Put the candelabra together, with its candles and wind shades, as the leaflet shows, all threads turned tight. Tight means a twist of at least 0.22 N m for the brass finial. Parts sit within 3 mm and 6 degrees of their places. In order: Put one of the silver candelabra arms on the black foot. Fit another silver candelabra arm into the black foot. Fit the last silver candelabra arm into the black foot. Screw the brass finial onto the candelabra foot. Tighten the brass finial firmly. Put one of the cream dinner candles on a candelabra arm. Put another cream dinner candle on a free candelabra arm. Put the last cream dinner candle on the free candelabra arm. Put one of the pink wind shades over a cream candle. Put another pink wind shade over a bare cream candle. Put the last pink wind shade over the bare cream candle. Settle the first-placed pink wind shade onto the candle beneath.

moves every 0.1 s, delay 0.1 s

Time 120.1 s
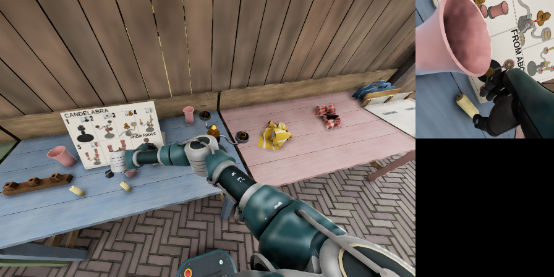C548 R428651352545587523455500589034t515523624i521571625m504572625r487572622l472574609e498585309

hold
hold
hold
R500504499
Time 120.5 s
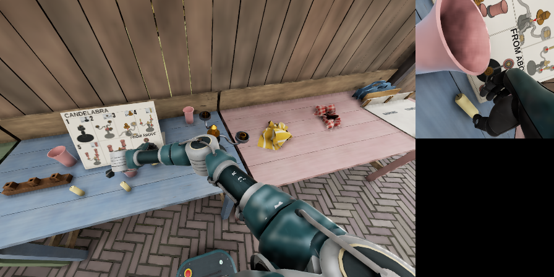C548 R428651352545587522455500589034t515523624i521571625m504572625r487572622l472574609e498585310

R500510499
R500519499
R501524499
R501522499
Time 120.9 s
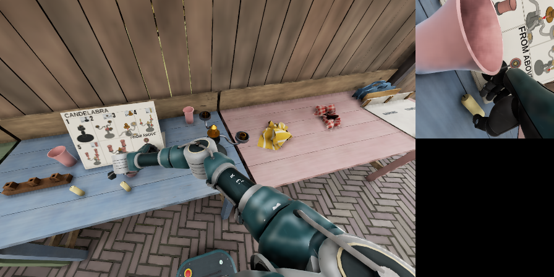C548 R428657352545587522455500589034t515523624i521571625m504572625r487572622l472574609e497586308

R501514499
R500506499
R501503499
Ri501501500
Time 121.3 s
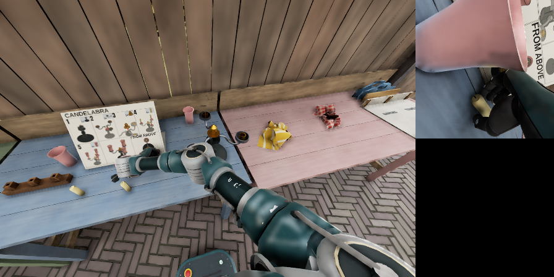C548 R428661353545587523455499589034t515523624i520571625m504572625r487572622l472574609e495589306

hold
Rt500502500i501498500m500497500r500497500l501497500
Rt500508500i501493500m500492500r500492500l501492500
R501501499t500501500i501500501m501500500r500495500l500495500
Rt500506499i500497500m500499500r500496500l500496500
R502500498t501511498i500493499m500498499r500497500l500497500
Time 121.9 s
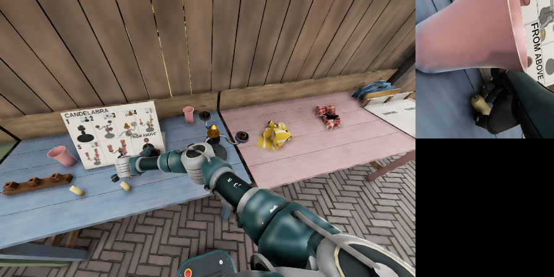C548 R428661353544587523455499589027t515526624i521569625m504568625r487566622l472568610e495589306

R503495498t501514497i500491498m500495499r500497500
R504485498t501511497m500496499l500498500
R505468499t500505499i500495499r500498500l500497500
R506457498r500498500e515482516
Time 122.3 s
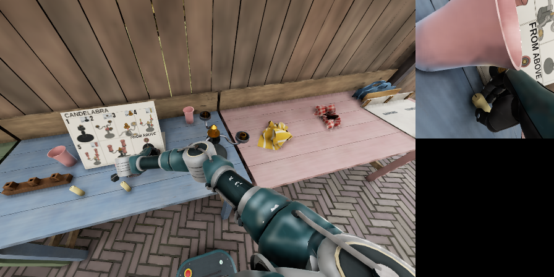C548 R429659352545587523455500589017t515533623i521566625m504566625r487563622l473565610e497588307

R506462499t500506499
R504476499t501508498i500494499m500498500
R501489499t501507498i500495499
R500496499i500494499m500497500r500498500l500499500
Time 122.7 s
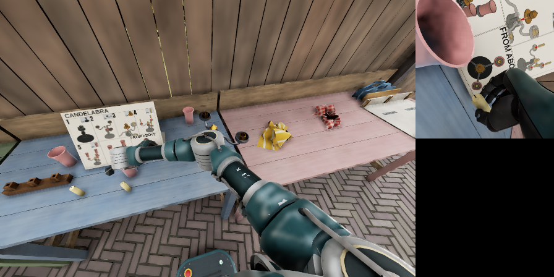C548 R431645352545587523455500589017t515533624i521565625m504565625r487561622l472562610e502581313

Rt501507498m500496499
Rl500499500
R500499499
R500494499500500501500
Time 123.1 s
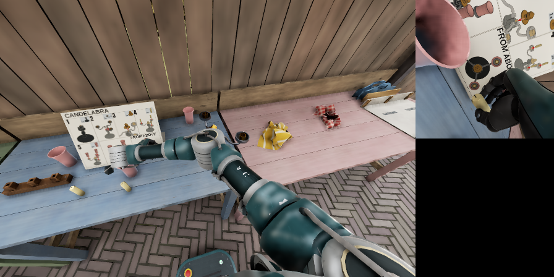C548 R431644352545587523455500589017t516533624i521565626m504564625r487559622l472561610e502581313

R502486499499500502500
R510474498497500506500
R519464497494500511500
R531456496490500519500t501509497i499493498l500499500
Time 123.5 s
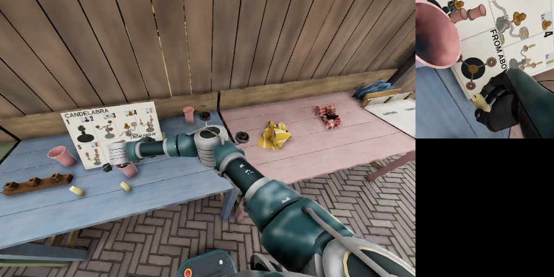C548 R433637352540590520455500589017t516533624i521565626m504564625r487559621l472561610e511577318

R539452494487500525500t501511497e579493521
R545452494486499528500t501512497i499492498e587500512
R547454493485499529500t501512496m500496499e588504501
R547458493484499529500t501513496i500491498r500499500
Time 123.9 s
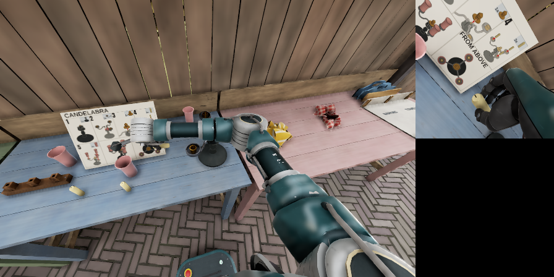C548 R447619349506600503454500589016t516533624i521565626m504564625r487559621l472560609e545575324

R547461492484499530500
R548465492483499531500
R549469493482499531500
R550475493482499532500
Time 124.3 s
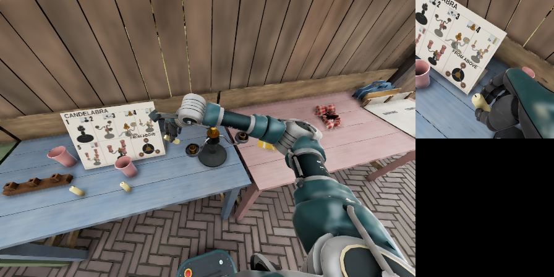C548 R463605346469594483453500588016t516533624i521565626m504564625r487558621l472560609e570578317

R548483492483499532500
R541499493485499527500
R531512496488499521500
R517518498493500512500
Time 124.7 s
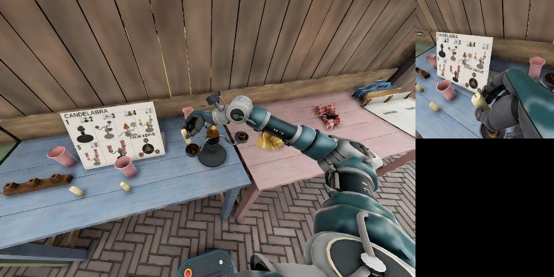C548 R480597343435566463451501587016t516533624i521565626m504564625r487558621l472560609e595581300

R507516499497501505500t500510497
R500509499t500508498i500492498
R499504499i500493498
Rm501497499
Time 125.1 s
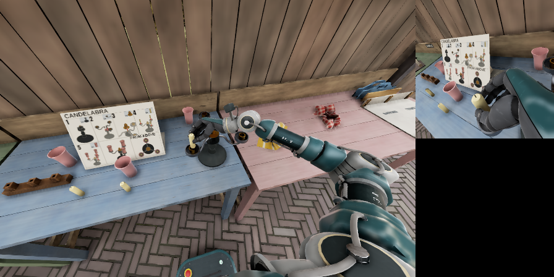C548 R485603343428556459451501587016t515533624i521565626m504564625r487558621l472560609e600584294

Ri499494498
hold
hold
hold
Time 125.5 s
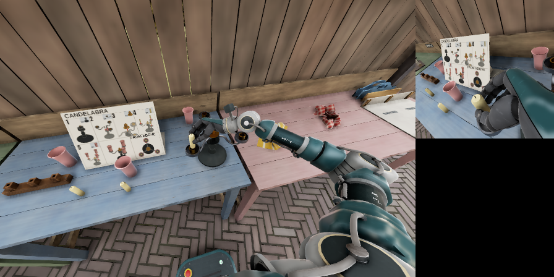C548 R485603343428556459451501587017t515532624i521564625m504564625r487558621l472560609e600584294

R498499498
hold
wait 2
R498500498
R496501498501500498500
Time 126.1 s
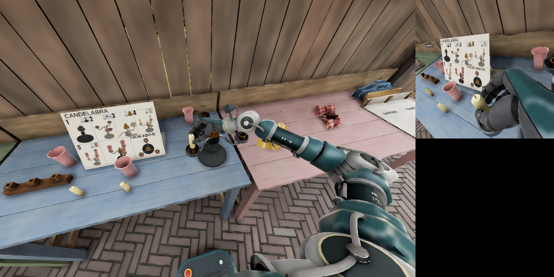C548 R485603343428556459451501587017t515532624i521564625m504564625r487558621l472560609e599584294

R496503498
R497504499
R499506498
R499506498
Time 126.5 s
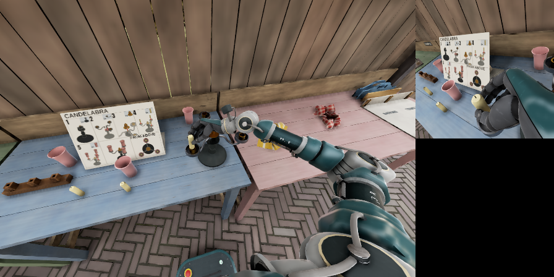C548 R484605343429557459451501587017t515532624i521564625m504564625r487558621l472560609e599585294

R499506498
R499506499
R499506500
R498505500
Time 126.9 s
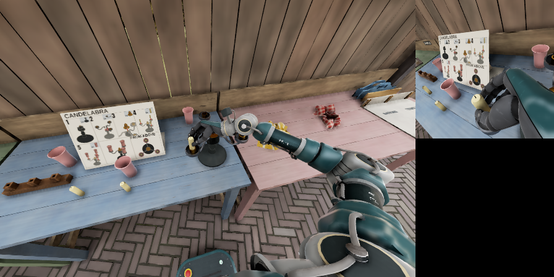C548 R484607343429557459451501587017t515532624i521564625m504564625r487558621l472560609e599585294

R498505499
R498505499
R499505499
R498505499
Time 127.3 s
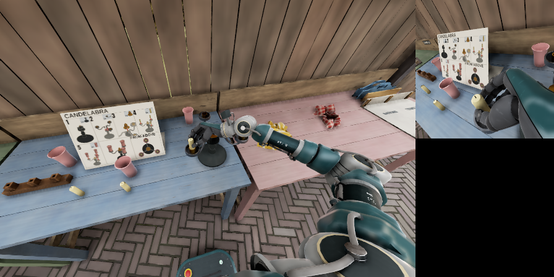C548 R484609343429557459451502587017t515532624i521564625m504564625r487558621l472560609e598586294

R498506500
R499499499t501511497
Rt500513496i500493498
hold
